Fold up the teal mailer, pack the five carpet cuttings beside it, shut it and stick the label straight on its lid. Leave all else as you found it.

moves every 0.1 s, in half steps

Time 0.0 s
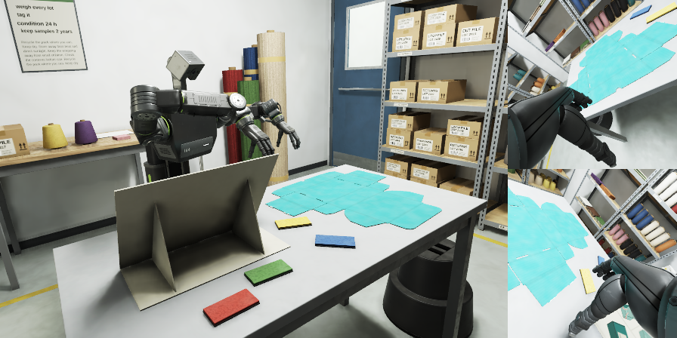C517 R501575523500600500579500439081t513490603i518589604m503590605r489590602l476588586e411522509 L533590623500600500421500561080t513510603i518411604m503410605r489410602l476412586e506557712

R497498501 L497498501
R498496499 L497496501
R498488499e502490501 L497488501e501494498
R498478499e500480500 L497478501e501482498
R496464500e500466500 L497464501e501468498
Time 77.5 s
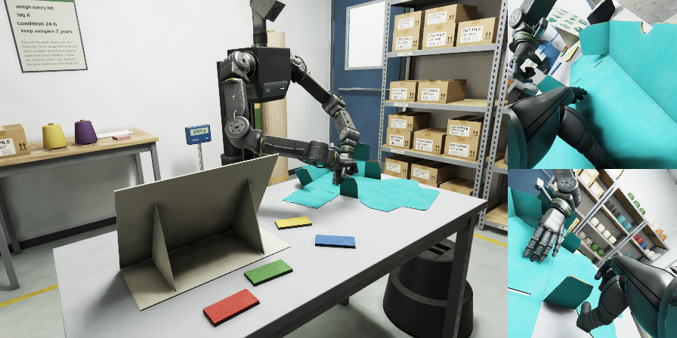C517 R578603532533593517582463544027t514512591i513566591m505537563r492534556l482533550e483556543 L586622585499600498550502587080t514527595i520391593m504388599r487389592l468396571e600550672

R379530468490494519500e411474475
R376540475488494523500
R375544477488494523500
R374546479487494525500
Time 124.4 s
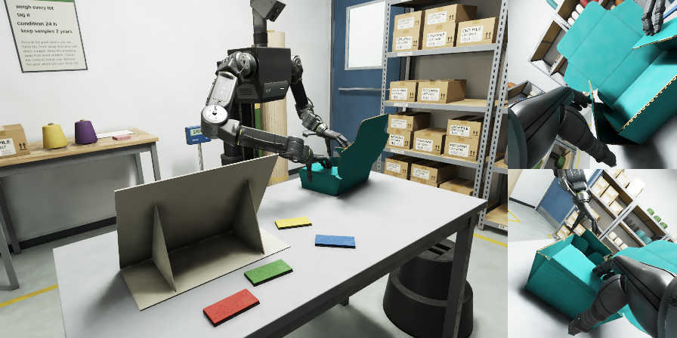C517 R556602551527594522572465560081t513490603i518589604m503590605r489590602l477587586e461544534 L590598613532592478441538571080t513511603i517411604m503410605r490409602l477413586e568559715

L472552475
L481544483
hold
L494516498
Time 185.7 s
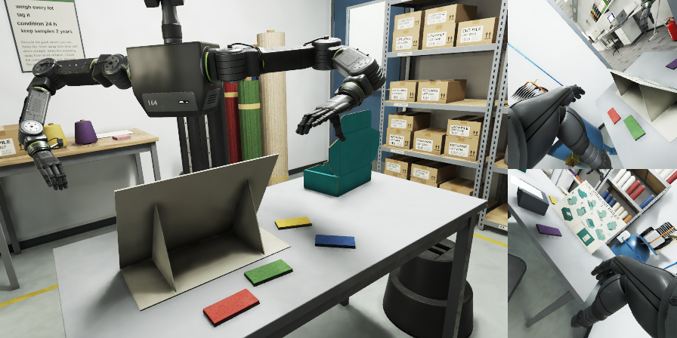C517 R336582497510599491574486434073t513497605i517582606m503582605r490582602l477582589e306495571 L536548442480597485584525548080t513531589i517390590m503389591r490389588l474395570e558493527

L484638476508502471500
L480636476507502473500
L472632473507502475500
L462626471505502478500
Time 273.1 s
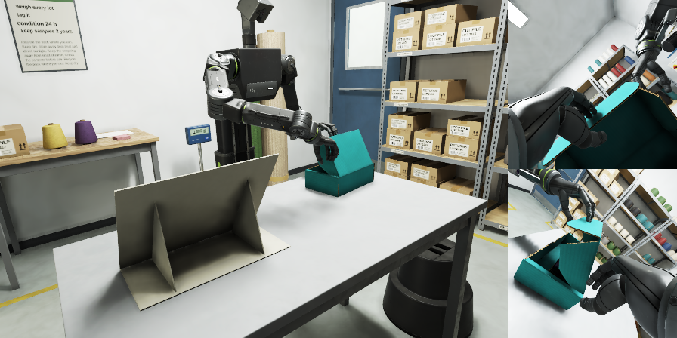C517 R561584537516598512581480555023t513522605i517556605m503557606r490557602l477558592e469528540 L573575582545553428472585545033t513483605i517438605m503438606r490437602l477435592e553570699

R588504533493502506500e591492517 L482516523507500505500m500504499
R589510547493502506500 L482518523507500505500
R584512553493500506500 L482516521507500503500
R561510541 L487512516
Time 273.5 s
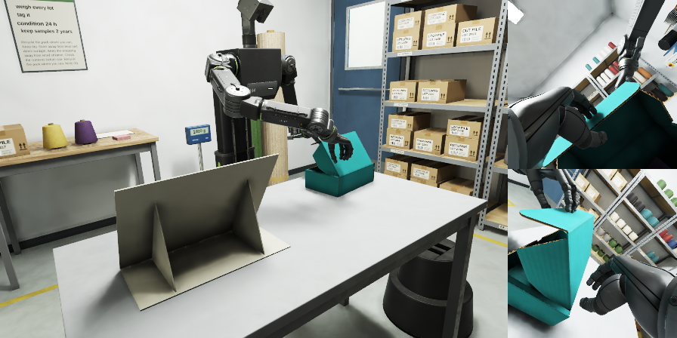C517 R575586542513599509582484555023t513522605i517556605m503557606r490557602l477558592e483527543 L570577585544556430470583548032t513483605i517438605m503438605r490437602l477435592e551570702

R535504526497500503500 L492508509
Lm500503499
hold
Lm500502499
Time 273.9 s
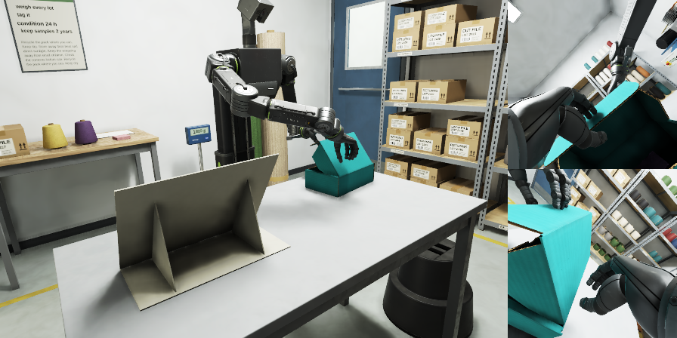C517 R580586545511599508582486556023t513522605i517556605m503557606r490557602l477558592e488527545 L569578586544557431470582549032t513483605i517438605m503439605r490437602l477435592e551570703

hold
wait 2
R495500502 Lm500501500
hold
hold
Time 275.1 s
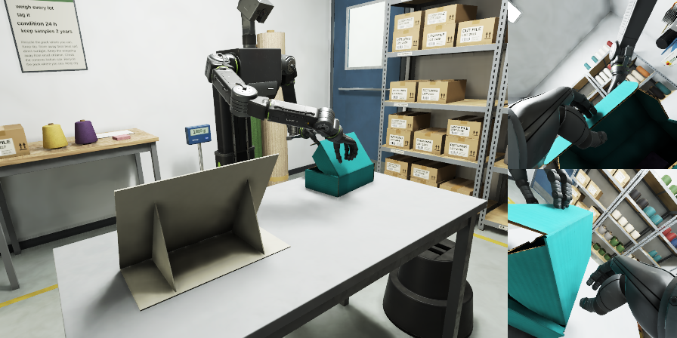C517 R579587547511599508582486555023t513522605i517556605m503557606r490557602l477558592e487528545 L569578586544557431470582549033t513483605i517438605m504438605r490437602l477435592e551569703

R495526542500508500500 L499514506503502503500
R490522535 L500524511507502505500
R487518525 L499536513510502507500
R488516517500502500500 L498542510513500510500m499502500
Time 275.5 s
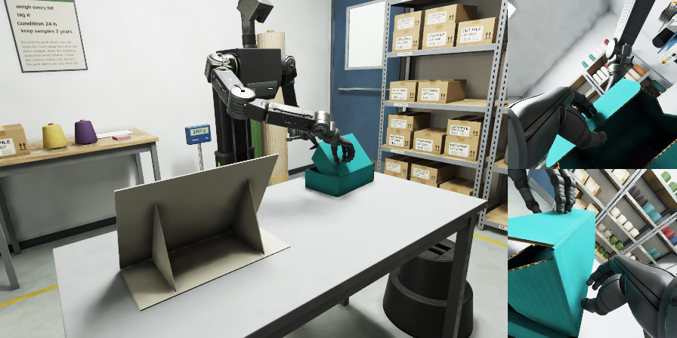C517 R578590552512599507584486552022t510522605i517556605m503557606r490557602l477558592e485529544 L569582588542561433468579552032t513483605i517438605m504439604r490437602l477435592e551569704

R489516515 L499546506515500511500
R491516511t504500500 L500546504517500512500
R491516511t505500500 L502546501519500512500m499498502
R491514511t506499500 L501542498519500512500m500496502
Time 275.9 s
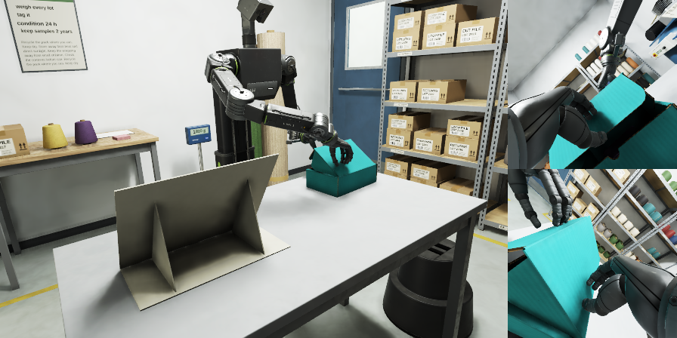C517 R577592553512599507584486552022t509523604i517556605m503557606r490557602l477558592e484530544 L569590589538569438464572559030t513483605i517440605m503441605r490437602l477435592e551569704

Rt507499500 L501530498i501498501m500496502
Rt508499500 L499518497508500506500
Li501496501m500495501
Rt508499501
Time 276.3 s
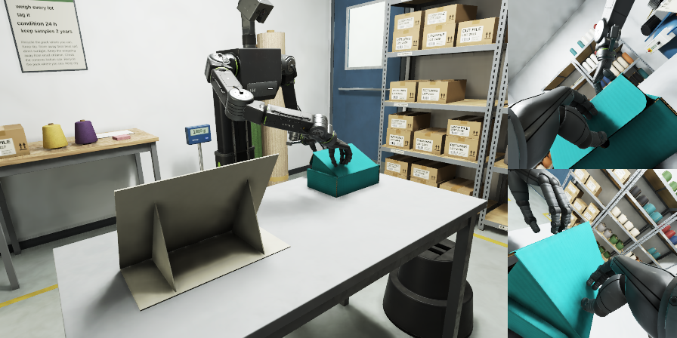C517 R577593554512599507584486552022t512522604i517556605m503557606r490557602l477558592e483531544 L569593589536573442461568562031t513483605i518440605m503439606r490437602l477435592e551569704

Li500495500
Lm500496501
Rt506496501i500503500m500503500r500503500l500503500 L500500500t499502500i500493500m500495501r500499500l500499500
Rt506489500i500509500m500508500r500509500l500509500 L499500502t499507500i500487500m500488500r500493500l500494500
Rt507481500i500514500m500513500r500513500l500513500 L498500506498502499500t500510500i500483500m501484500r500490500l500493500
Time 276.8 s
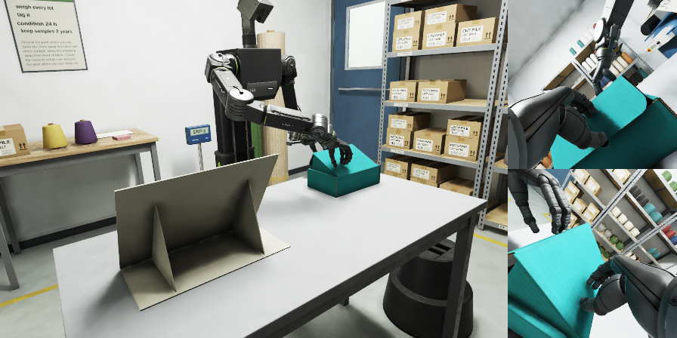C517 R577593554512599507584486552027t514520604i518559605m503560606r490560602l477562592e483531544 L569593589536573442461568562037t513485605i518435605m503435606r490435602l477433592e551569704

Rt506474499i500517500m500517500r500512500l500514499 L498500510497502497500t500508500i500484499m501485499r500492500l500494500
Rt505470497i500518500m500517500r500517500l500513497 L495500511495502496500i500490499m501490499l500496500e504496510
Rt503470494i500517499m500518499r500519500l500513496 L495498513493502495500t500502500i500502500m500501500
R497500501t503475491i500513499m500514499l500511496 L493496512493502497500i500507501m499506501
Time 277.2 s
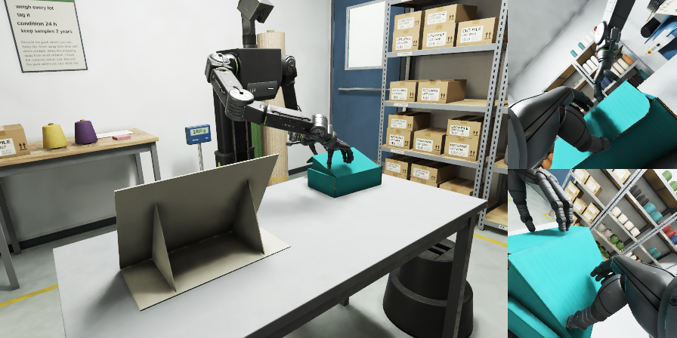C517 R577593554511599507584486552080t518489603i518581606m503581606r490581603l477579590e483531544 L568593590536571440463570561060t513493605i518421605m504421605r489428602l477426592e551569705

R500496500t500487494i500508499r500508499 L493494512493502497500l500499500
R501494498498500499500t496499499m500504500r500504499l499504498 L491494511493504497500m500505500l500498499
R507490494496500500500t495510505 L492494509493504495500i500502500m500504500
R514488488491502501500t496512506e519482497 L490494509493504495500i500501500m500504499
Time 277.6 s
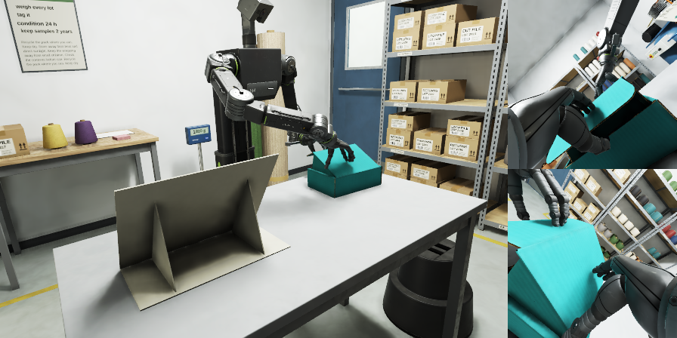C517 R577593553512599507584487552081t516479599i518588605m503590605r489589602l477587587e483530544 L567592592537568437466573559054t513494605i518427605m503427606r489428602l477426592e551568708

R523486482487504501500t497510504 L491494507l499498499
R531484474481504503500 L491496505494502498500
R535490469479504504500 L490494504494502498500
R538500466477504503500 L490494504493504497500l499498499
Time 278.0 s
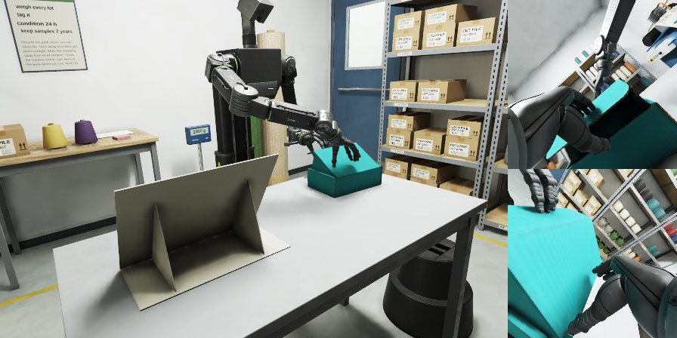C517 R581591549510599498585492551081t513489603i518588605m503590605r489590602l476588586e488527545 L566591592537565434468576557053t513494605i518428605m503429605r489428602l477427592e551568709

R541516465475504502500 L488494503493504495500
R543532466475504502500 L488494503
R536546472480504502500 L490494504494502498500
R526554481484504502500 L492494503496502498500
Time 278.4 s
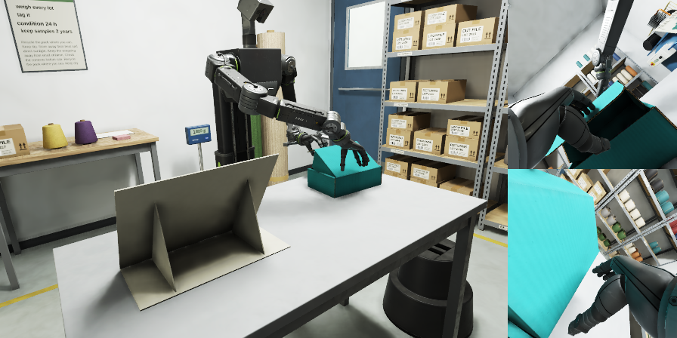C517 R588595543508599486587500550081t513489603i518588605m503590605r489590602l476588586e497527549 L564590593537563431470578555053t513494605i518428605m503429605r489428602l477428593e551567709

R513560490 Lm501500501
R505560498 L496498500
R499546502
R497526501
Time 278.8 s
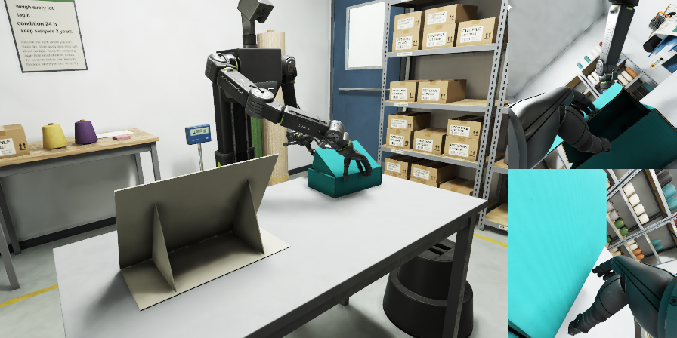C517 R590604542507598482587503549081t513489603i518588605m503590605r489590602l476588586e502532555 L564589593537562431471579554053t513494605i518428605m504428606r489428602l477428593e551567709

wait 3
Lm499500500
hold
Lm499500499
L497500501
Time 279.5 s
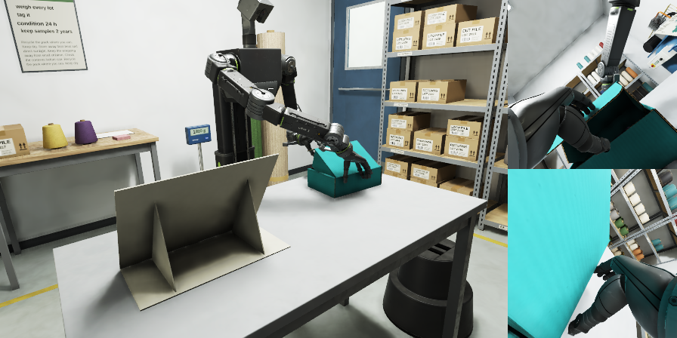C517 R590606542507598482587503549081t513489603i518588605m503590605r489590602l476588586e502533556 L564590593537562431471579554053t513494605i518428605m503428605r489428602l477428593e551567709

L497500503
hold
hold
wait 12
R494500504500508500500 L502508496504502502500
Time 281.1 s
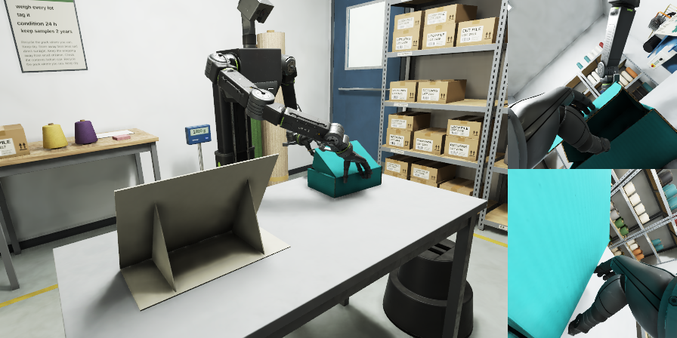C517 R590606542507598482587503549081t513489603i518588605m503590605r489590602l476588586e502533556 L564590593537562431471579554053t513494605i518428605m503428605r489428602l477428593e551567710

R491502507500514500500 L503516493507504503500
R491500507500514500500 L508524486511504505500m501500501
R494500504 L511530479514502508500
L514530473516502509500
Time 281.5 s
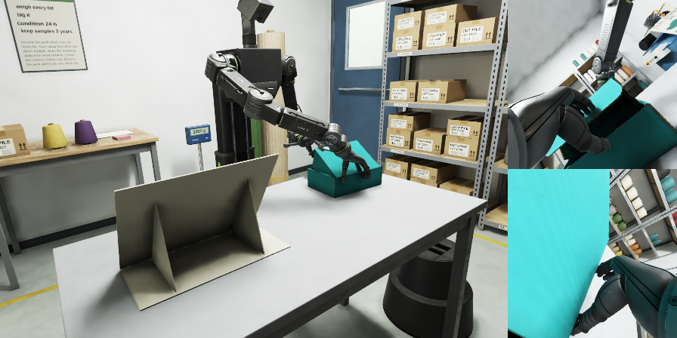C517 R589606542506598481590503543081t513489603i517588605m503590605r489590602l476588586e500532554 L565593591534566433470575559053t513494605i518428605m503428605r489428602l477428593e551568708

L514528471516500509500
L514524471514500508500
Ri501502499 L514518473513500505500
L510512481511500505500
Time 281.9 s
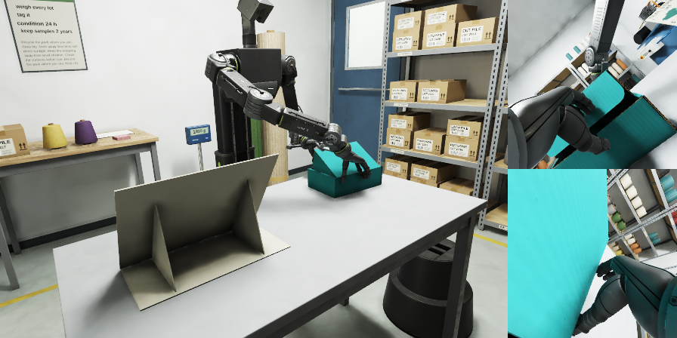C517 R589606542506598481590503543081t512489603i517588605m503590605r489590602l476588586e500532554 L567597587531572438467569564052t513494605i518429605m504429605r489428602l477428593e552569703

hold
Ri501503499
Ri501504499 Li500498500m499498500
L501500498500500500500
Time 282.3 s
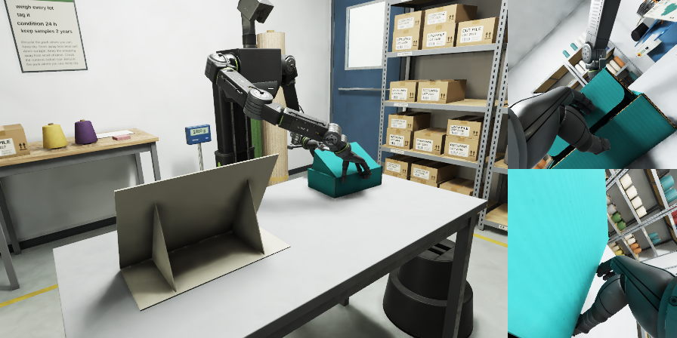C517 R589606542506598481590503543081t512489603i517589604m503590605r489590602l476588586e500532554 L568598586530574441466567566052t513494605i518429605m504429605r489428602l477428593e554569701

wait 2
Rt501501500 Li500498500
Ri502501500 Li500497500m500498500
Rt501501500
Rt502501500
Rt502502500i501500500
Ri501499500
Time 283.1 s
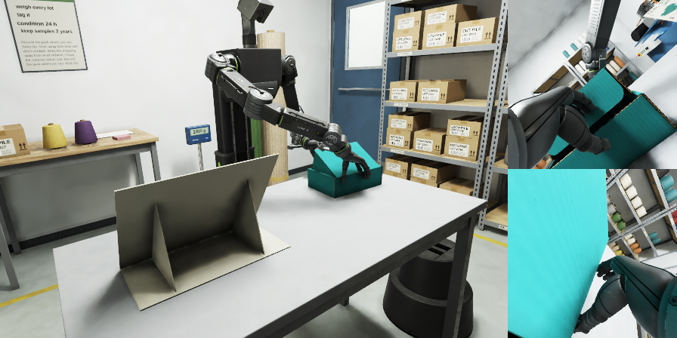C517 R589606542506598481590503543081t513492603i518591604m503590605r489590602l476588586e500532554 L568598586530574440466567566053t513494605i518428605m503427605r489428602l477428592e554569701

hold
hold
Ri501501500
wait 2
Ri501502499 L497502501
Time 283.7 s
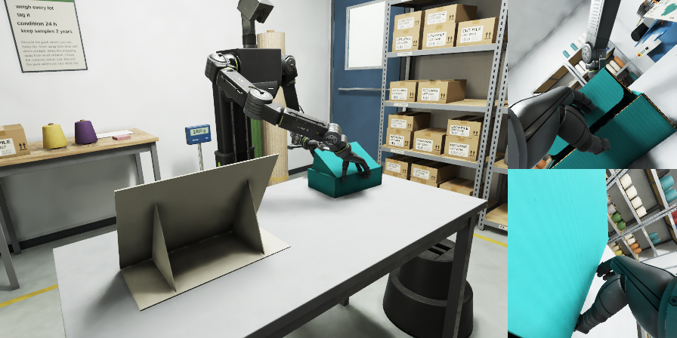C517 R589606542506598481590503543081t513494603i518589604m503590605r489590602l476588586e500532554 L568598585530574440466567566053t513494605i518428605m503427605r489428602l477428592e554569701

L496514505m500500501
L492528508500498500500
R497498501 L491536511m500501500
R497492501 L491538511i500499500
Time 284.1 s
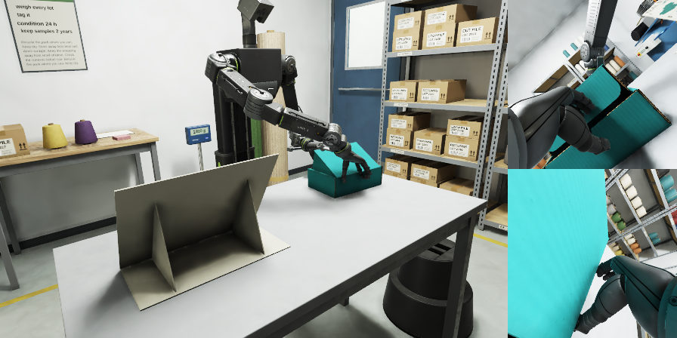C517 R589606542506598481590503543081t513493603i518588605m503590605r489590602l476588586e500532554 L567601586531574440466567566054t513494605i518427605m503427606r489428602l477428592e551570702

R498470499i501503499e498476484 L493528510
R500444500 L495516507
R495426517504498500500t500498500 L497508503
R486422542510498502500t499497500 Li500501500
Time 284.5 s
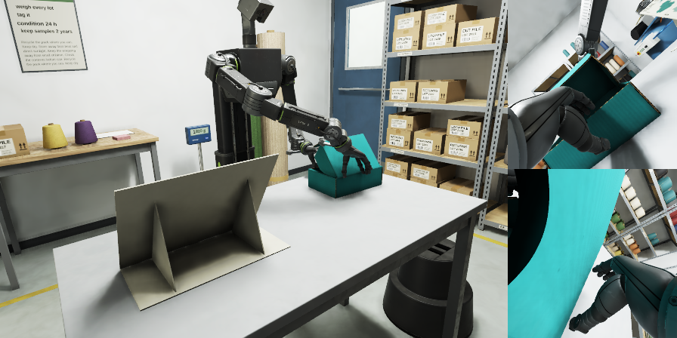C517 R589600543506598482590503543081t514493603i519590604m503590605r489590602l476588586e499528551 L567605588531574441466567566054t513494605i518426605m503428605r489428602l477427592e550570702

R476430572518500503500t499497500i499500500
R470440596520500504500t499498500i499499500
R465460607521500507500 Li500501500
R467478608517500505500e485482485
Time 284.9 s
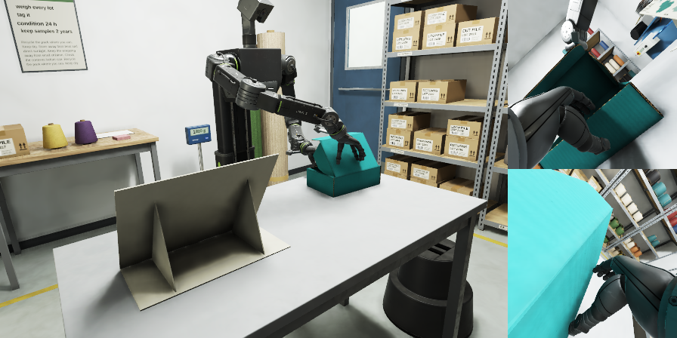C517 R585590555504599491590500543081t513489603i517589604m503590605r489590602l476588586e493522545 L566605587531574441466567566053t513494605i518428605m503428605r489428602l477427592e550570702

R472498586513500505500
R479512559
R486516533
Ri501500500 Lt500499500
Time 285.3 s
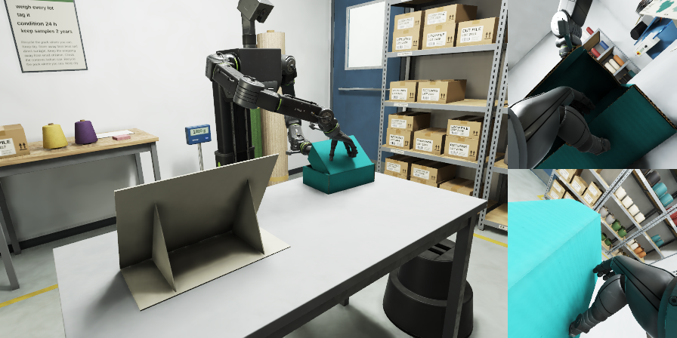C517 R582591566502600496590500543081t512489603i517589604m503590605r489590602l476588586e492521544 L566605588531574441466567566054t513494605i518428605m503428605r489428602l477427592e550570702

R496504509502500501500
Ri502500500
Lt500498500l500497499
Rt502500500
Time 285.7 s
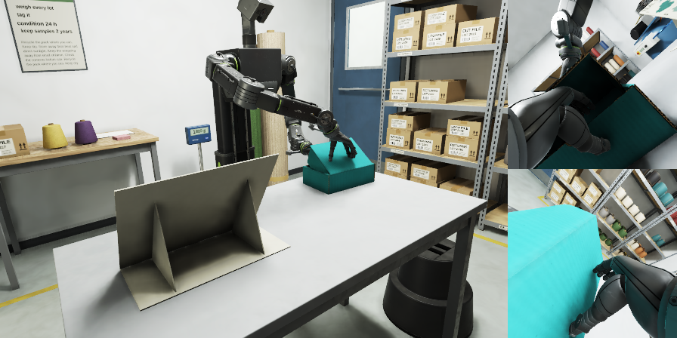C517 R582591567502600497590500543081t512489603i517589604m503590605r489590602l476588586e492522544 L566605588531574441466567566053t513494605i518428605m503428605r489428602l477427592e550570702

Ri502498500
Rt502501500i502497501 Ll499498499
Ri502496501 Lt500498500
Ri502494502
Ri501493502 Lt500497499
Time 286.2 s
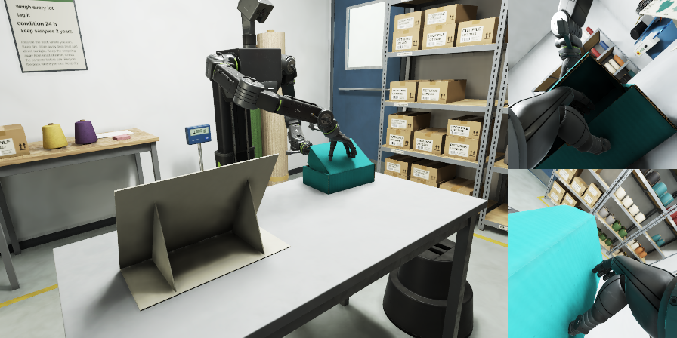C517 R582591567502600497590500543081t513490603i518588604m503590605r489590602l476588586e492522544 L566605588531574441466567566053t513494605i518428605m503428605r489428602l477427592e550570702

Rt501502500i501492502
Rt500500501i501492502
Rt499499500i501492502
Ri500492502
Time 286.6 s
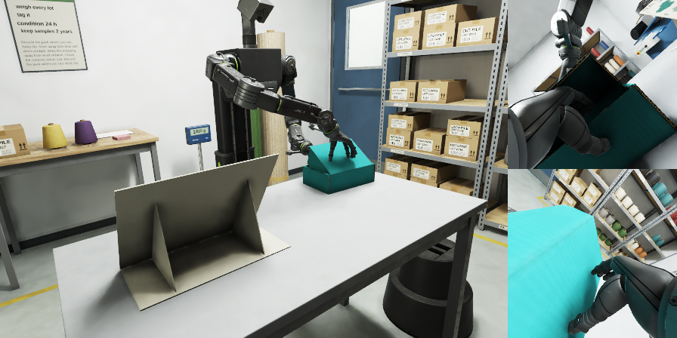C517 R582591567502600497590499543081t513490603i518583605m503590605r489590602l476588586e492522544 L566605588531574441466567566053t513494604i518428605m503428605r489428602l477427592e550570702

Lt500498501
Ri500493501 L498498504
L495502522490500493500
Ri501495501 L488506543479500489500
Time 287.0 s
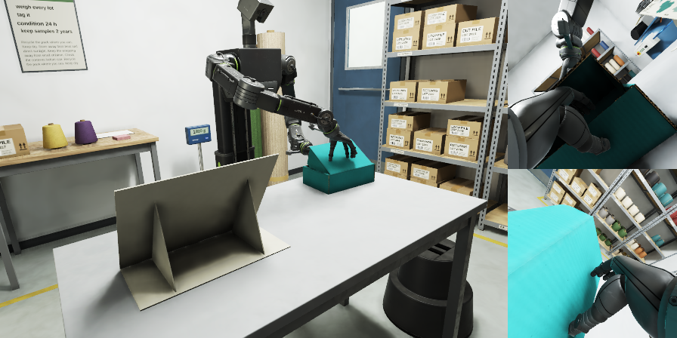C517 R582591567502600497590499543081t513489603i517579606m503590605r489590602l476588586e492522544 L566605588531573440466568565052t513493605i518428605m503428605r489428602l477427592e550570703

L474508567473502486500
Ri501497501 L460502583473502486500t500501500
L451492590477502488500
L449480589481502490500
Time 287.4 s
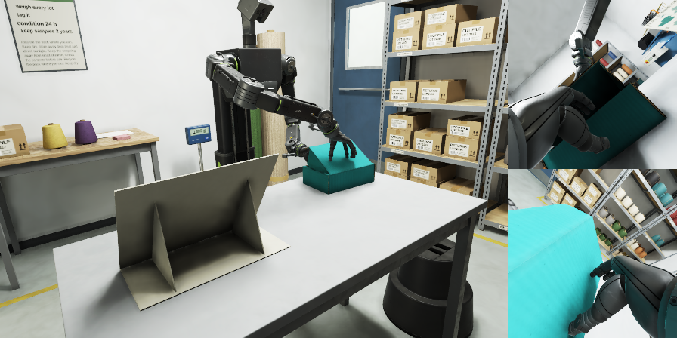C517 R582591567502600497590500543081t513489603i517578607m503590605r489590602l476588586e492522544 L562605599536562431471578555052t513492605i518428605m503428605r489428602l477427592e551566711

Ri501500500 L457454575
L468426556
Ri501501499 L482402532498500499500
Ri501502499 L494396508502500501500
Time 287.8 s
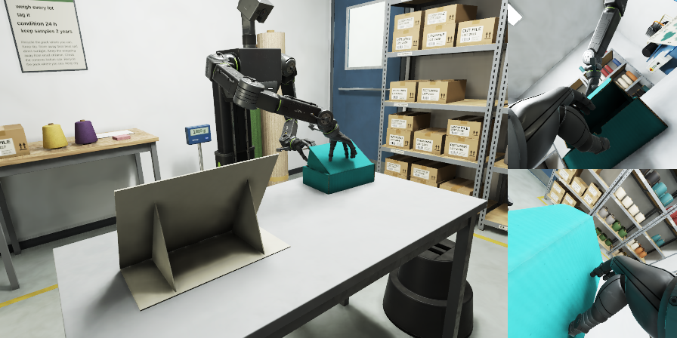C517 R582591567502600497590500543081t513489603i517579607m503590605r489590602l476588586e492522544 L556596609537558427474581552052t513493605i518428605m503428605r489428602l477427592e551561721

Ri501501500 L510422481504500502500
L522458459504500502500
L524498454
Ri501501500 L521526461
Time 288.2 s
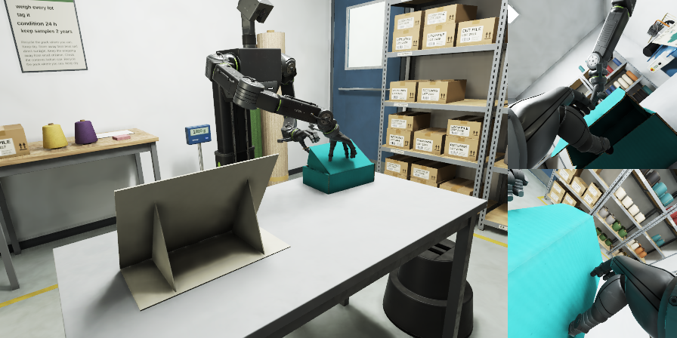C517 R582591567502600497590500543081t513489603i518580607m503590605r489590602l476588586e492522544 L559587605536560429473580554052t513493605i518428605m503428605r489428602l477427592e550562721

R497502503i501502499 L515542470
R497504503i501503499 L513548475502500501500
L513544475
R498502504i501500500 L516542472504500502500
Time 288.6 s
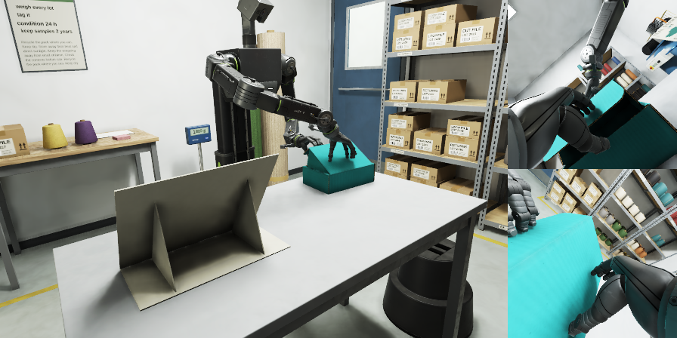C517 R581592568502600497590500543081t513489603i518582606m503590605r489590602l476588586e492522544 L561594600536560429473580554052t513493605i518428605m503428605r489428602l477427592e551565715

R498502504 L517536470
R498502504i500498501 L517530470
R497502503 L511520479
Lm500498501
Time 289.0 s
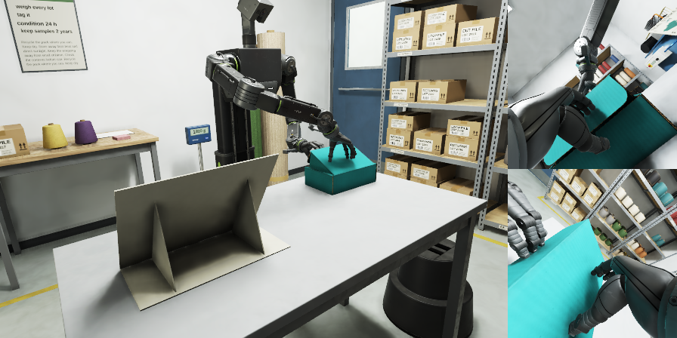C517 R582592568502600497590500543081t512489603i517582606m503590605r489590602l476588586e492522545 L564599596536561430472579554051t513493605i518428605m503430605r489428602l477427592e552567710

Ri501500500 Lm500497501
hold
Lm500496501
Ri501501499
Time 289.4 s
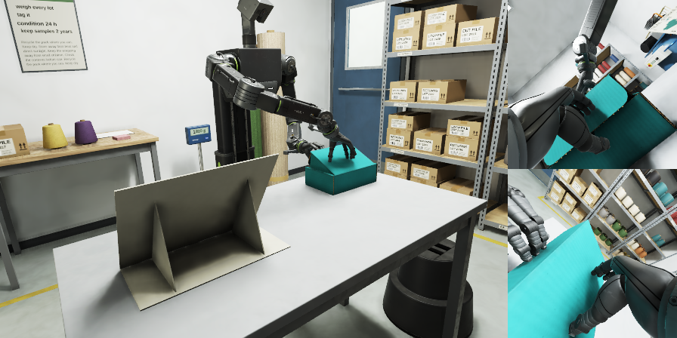C517 R581592568502600497590500543081t512490603i517583606m503590605r489590602l476588586e492522544 L564600595536561430472579555051t513493605i518428605m503430605r489428602l477427592e552567709

Rt501500500 Lm500495501
Ri501500500
Lm500495500
Ri501499501 Lm500494500
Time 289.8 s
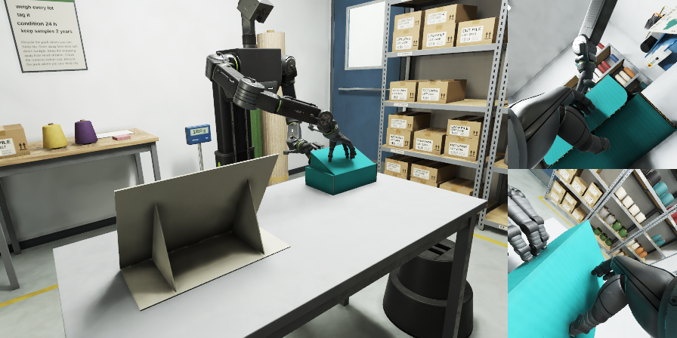C517 R581592568502600497590500543081t512490603i517583606m503590605r489590602l476588586e492522545 L564600595536561430472579555051t513493605i518428605m503429605r489428602l477426592e552567709

Rt502500499i501498500
Ri501498500
Rt502502500
Rt503504501i500496501 Lm500495501
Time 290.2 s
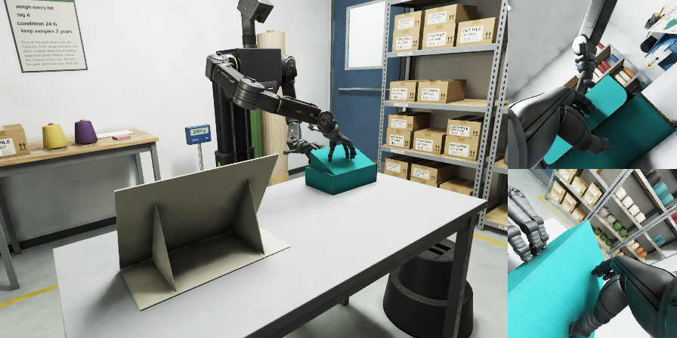C517 R581592568502600497590500543081t512489602i517583605m503590605r489590602l476588586e492522544 L564600595536561430472579555052t513493605i518428605m503428605r489428602l477426592e552567709

Rt503505502i500495502
Rt504504502i500495502
Rt503504501i501496501 L500496500
R499500502i501498500 L498492504500496500500
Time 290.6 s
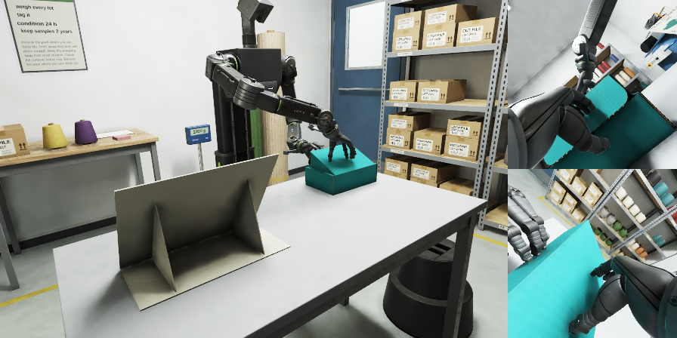C517 R581592568502600496590500543081t513491603i517580607m503590605r489590602l476588586e492522544 L564600595536561430472579555052t513493605i518428605m503428605r489428602l477426592e552567709

R499498502i501500499 L497486507500494500500
R497494501i501501499 L496482509500492500500
R497492501498502499500i500502499 L496480509500492500500
R499486502497504503500i500502500 L496480509
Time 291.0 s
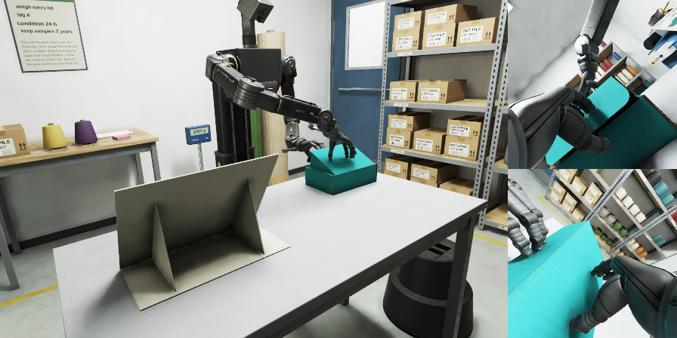C517 R581591568502600496590500543080t513493603i518582606m503590605r489590602l476588586e492522544 L564597596539561431470579553053t513493605i518428605m504425605r489428602l477426592e550567710

R499482502494506504500i500506499 L495480507m499499501e481500509
R501480503493506506500i500507499 L495480507500498500500e483498510
R502480496490510509500t499497501 L495480507m500502500
R503482488484512513500t498497500 L496482505m500503500
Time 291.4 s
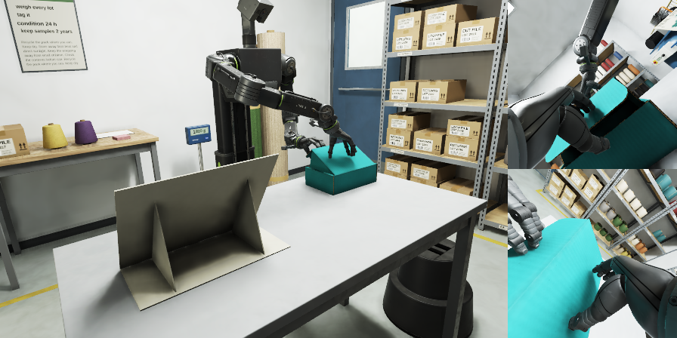C517 R581588567497600492592505539081t515492604i518589604m503590605r489590602l476588586e494519544 L563594597540561432469579553054t513493605i518428605m503424606r489428602l477426592e547567712

R505490478480516516500t498496500 L496486505m500504499
R508496466474520519500
R509504458471524522500 L497494503m500503499
R511506453470526524500 L497494503m500503500
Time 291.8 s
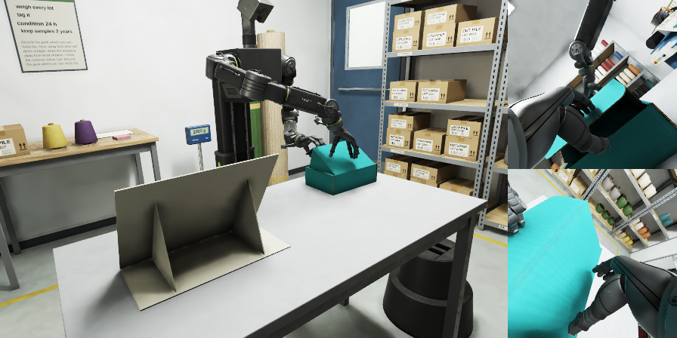C517 R582588562485597480594520527081t513489603i518589604m503590605r489590602l476588586e499515546 L563593598540561432469579553053t513493605i518428605m503427605r489428602l477426592e546566713

R512508451470526524500
R511510453470526524500 L498496504
R509516458472522521500 L498496504
R507524468478518517500
